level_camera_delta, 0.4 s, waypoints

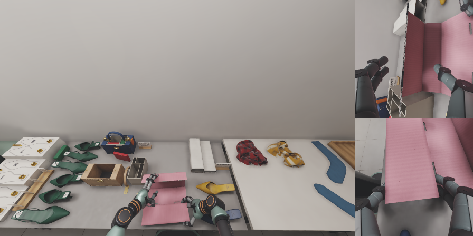R 43 898 136, -62 79 1, 1 0 100, 87, tips 0 -55 145, 12 47 147, -12 50 146. L -128 769 239, 43 53 73, 5 79 -61, 90, tips 0 49 146, 12 -58 147, -12 -59 147. Base. Head 0 43. Camera 925, 0 68 73, 100 0 0

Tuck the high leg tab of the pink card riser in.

R500501499500500500485t500510501i500493500m500490500 L503493517474503496533t500521499i500489500m500487499 B500500500 E499500
